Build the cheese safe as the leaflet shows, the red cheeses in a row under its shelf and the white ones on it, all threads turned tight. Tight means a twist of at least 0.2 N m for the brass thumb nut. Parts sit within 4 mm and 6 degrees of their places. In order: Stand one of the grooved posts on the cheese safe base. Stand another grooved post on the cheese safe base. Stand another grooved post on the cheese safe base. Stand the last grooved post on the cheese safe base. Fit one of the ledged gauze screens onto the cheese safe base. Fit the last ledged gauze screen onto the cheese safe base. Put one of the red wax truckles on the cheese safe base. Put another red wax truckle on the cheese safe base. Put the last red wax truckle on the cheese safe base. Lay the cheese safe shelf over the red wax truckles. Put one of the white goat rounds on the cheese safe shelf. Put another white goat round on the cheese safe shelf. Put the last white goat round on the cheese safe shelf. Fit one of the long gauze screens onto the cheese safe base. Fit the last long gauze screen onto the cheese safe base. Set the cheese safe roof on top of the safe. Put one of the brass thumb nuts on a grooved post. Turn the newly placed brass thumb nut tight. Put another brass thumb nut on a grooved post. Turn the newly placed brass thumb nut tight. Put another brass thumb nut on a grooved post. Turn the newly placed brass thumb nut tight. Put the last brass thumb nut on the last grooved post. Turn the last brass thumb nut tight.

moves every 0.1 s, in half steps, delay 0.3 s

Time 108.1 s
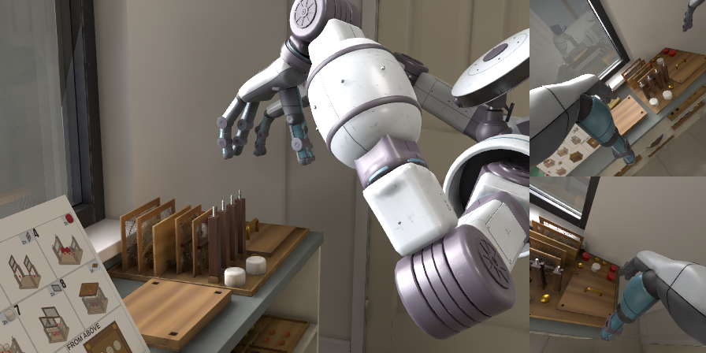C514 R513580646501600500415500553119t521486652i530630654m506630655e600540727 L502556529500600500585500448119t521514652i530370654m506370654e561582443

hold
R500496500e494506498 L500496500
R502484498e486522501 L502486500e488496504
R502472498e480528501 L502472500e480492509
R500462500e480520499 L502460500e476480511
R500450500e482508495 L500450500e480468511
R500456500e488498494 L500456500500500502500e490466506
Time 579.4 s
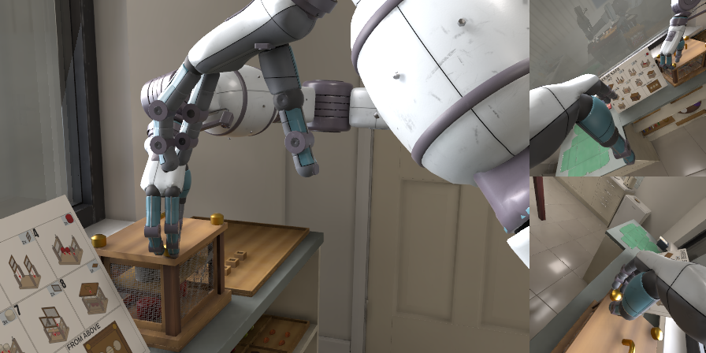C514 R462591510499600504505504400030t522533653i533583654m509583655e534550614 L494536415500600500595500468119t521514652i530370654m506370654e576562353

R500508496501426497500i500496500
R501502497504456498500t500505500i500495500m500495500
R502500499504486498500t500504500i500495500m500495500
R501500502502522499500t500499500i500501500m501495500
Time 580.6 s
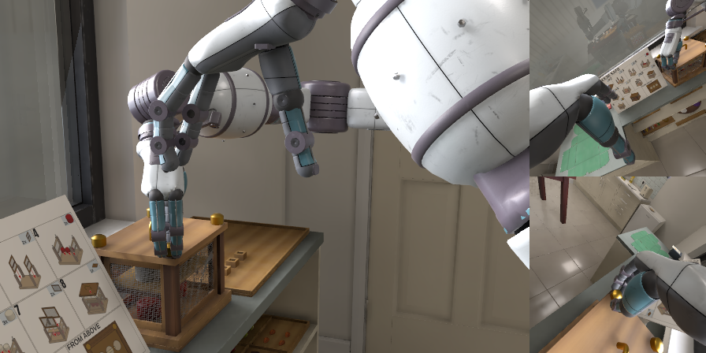C514 R462592510501600505490505401017t521540653i534578654m509577655e535546617 L494536415500600500595500468119t521514652i530370654m506370654e576563353

R502498499498574501500e516438519
R502498499499572503500e512444508
R502500499499572503500e503488501
R501500497498576501500e492522490
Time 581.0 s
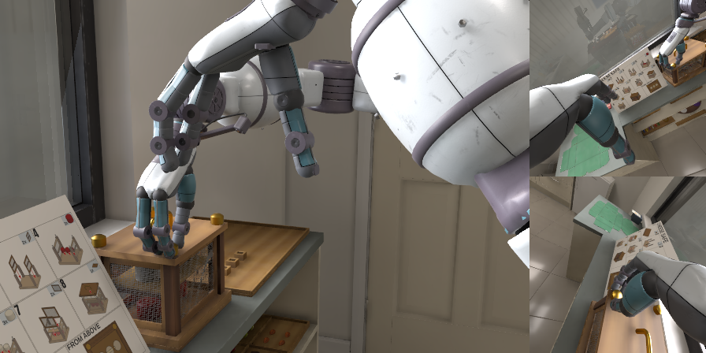C514 R463592510503600505443506418017t521539654i534578655m508576655e539537623 L494536415500600500595500468119t521514652i530370654m506370654e576562353

R501500497500582500500
R499500498503586501500
R501500497503594501500
R501500497502604499500e469476420
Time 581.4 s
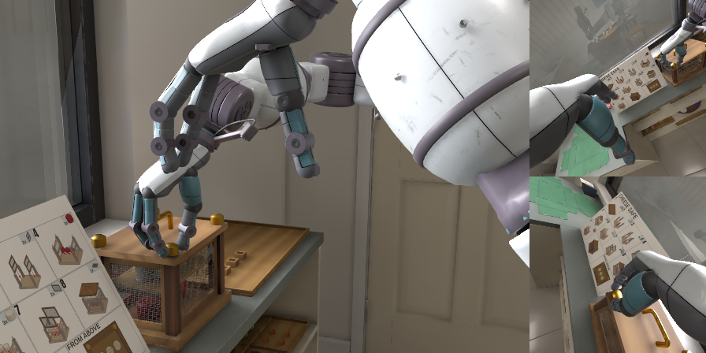C514 R463592510505600502406505467017t521539654i534578655m508576654e538533621 L494536415500600500595500468119t521514652i530370654m506370654e576562353

R498500496502608499500
R498500496503610501500e467488397
R498500496504610500500t503510497m500496498e470486389
R498500496504610498500e475482385
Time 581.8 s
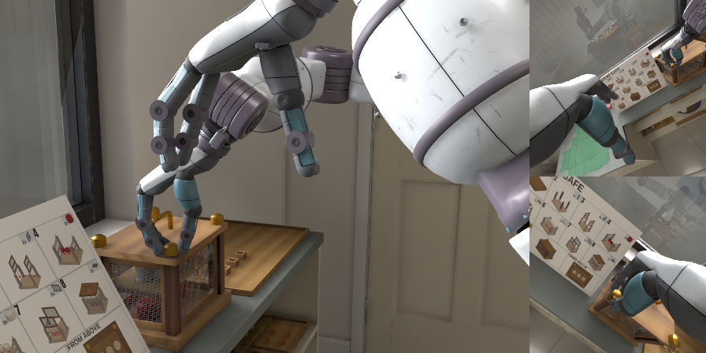C514 R463592510505600499404506529017t521539654i534578655m508576655e534530611 L494536415500600500595500468119t521514652i530370654m506370654e576562353

R498498496504610498500e479496390
R499500498504610498500e487494399
R499500498504598498500e495472407
R499498498504580498500e503458423 Le502500499
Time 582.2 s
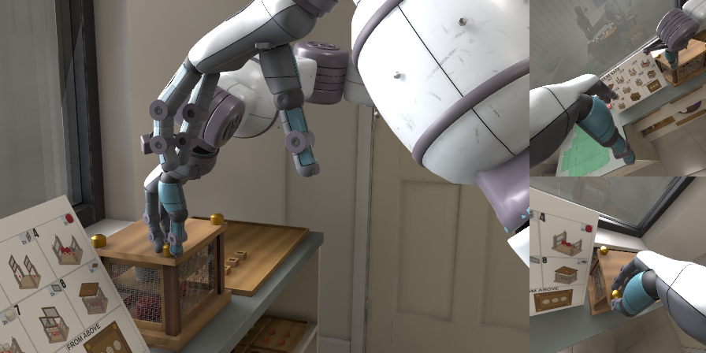C514 R463592509503600496455505589017t521539653i534577655m508576654e528527590 L494536415500600500595500468119t521514652i530370654m506370654e576562353

R500496500502550499500t501504499i500498499m500498499e502474452
R500496500502522499500t500499500i500501500m500500499
Rm500501500
Rt500499500
